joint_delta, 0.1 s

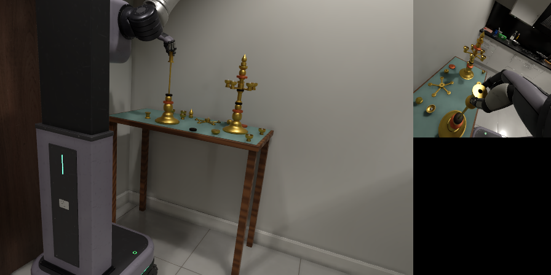R joints 133 4 54 94 109 97 -3, 487 -34 1125, 38 -8 -92, -18 -98 1, 8, tips 14 24 104, 14 52 105, 6 37 53, -8 36 47. Torso joints 839. Base. Camera -823 -776 1089, 90 35 -25, 38 -92 10

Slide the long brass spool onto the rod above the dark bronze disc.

R455486475517475458545492t502517495i502485494m500500501r500500500 B500500500
